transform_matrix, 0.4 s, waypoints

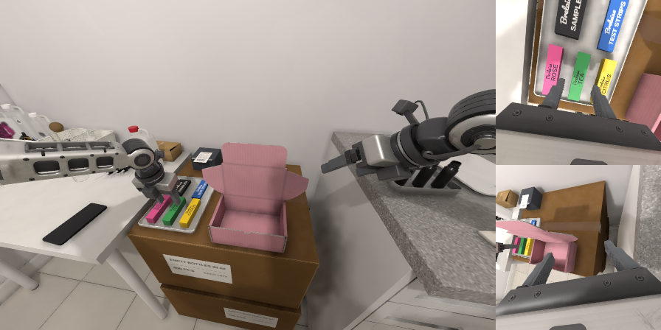R 465 -192 978, 56 35 -76, 27 -94 -23, 95. L 498 305 798, 20 -1 -98, -5 -100 0, 50. Base. Camera 128 8 1204, 83 7 -55, 9 -100 0
right matrix: 0.785 0.271 0.557 0.465 0.078 -0.935 0.346 -0.192 0.614 -0.228 -0.755 0.978; gripper: 0.095
left matrix: 0.977 -0.055 0.204 0.498 -0.054 -0.999 -0.009 0.305 0.205 -0.002 -0.979 0.798; gripper: 0.050
base: 0.000 0.000 0.000

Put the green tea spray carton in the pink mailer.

left matrix: 0.977 -0.054 0.204 0.505 -0.053 -0.999 -0.009 0.304 0.205 -0.002 -0.979 0.762; gripper: 0.044
